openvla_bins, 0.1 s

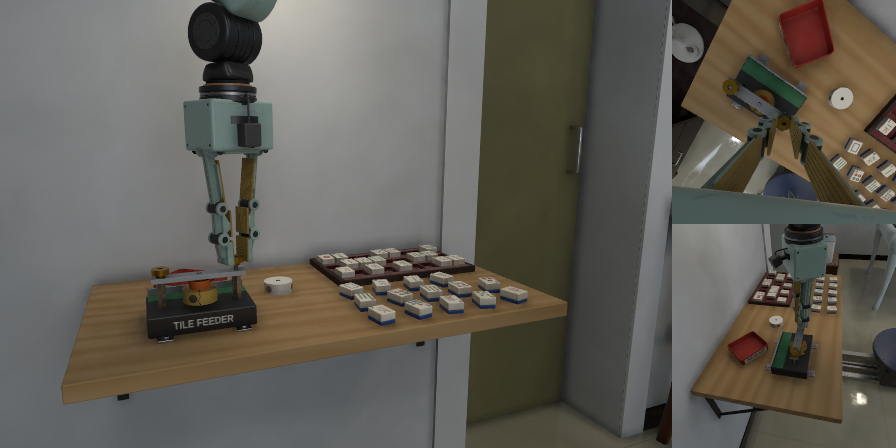R -169 41 824, 1 98 18, 67 -14 73, 25. Camera 312, 0 -98 -18

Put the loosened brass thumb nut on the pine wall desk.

128 127 128 128 128 128 28
